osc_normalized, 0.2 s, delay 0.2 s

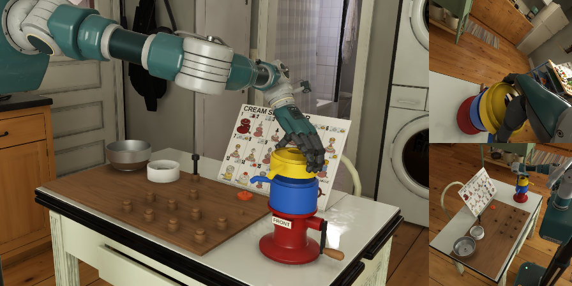R 432 -583 1003, -1 0 -100, -40 -92 0, 96, tips -1 -18 116, 23 104 120, 4 109 119, -15 108 116, -31 125 83. Camera -517 -962 1329, 80 53 -27, 56 -83 2

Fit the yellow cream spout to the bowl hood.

[0.000, 0.009, 0.004, 0.000, 0.000, 0.000, -0.96, 0.000, 0.000, 0.000, 0.000, 0.000, 0.000, 0.000, 0.000, 0.000, 0.000, 0.000, 0.000, 0.000, 0.000, 0.000]
